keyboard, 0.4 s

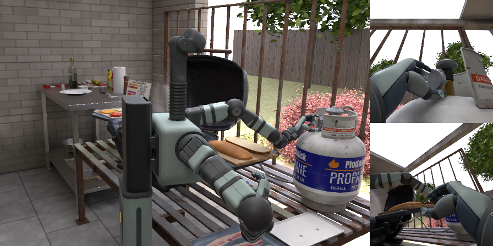R 263 515 1236, -37 0 93, 64 -73 26, 26, tips 13 20 104, 17 59 105, 4 58 105, -11 59 102. L 638 371 1587, 98 -1 -18, -9 84 -54, 37, tips 13 -5 104, 13 -74 105, 5 -36 62, -8 -34 55. Base. Camera 772, 1 24 97, 100 -2 0

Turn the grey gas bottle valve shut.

L> a7 w1
